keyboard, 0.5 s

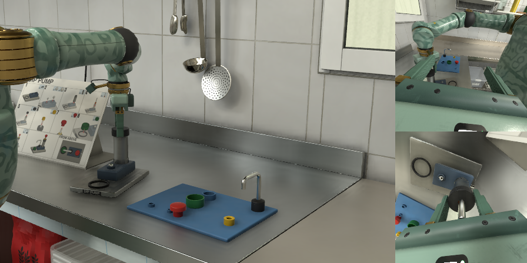R -239 393 1599, 0 100 0, -22 0 98, 53. L -495 196 1590, 80 7 -60, -60 12 -79, 110. Base. Camera 546, 0 24 97, 100 -1 0

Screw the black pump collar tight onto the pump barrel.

R> e55 x6
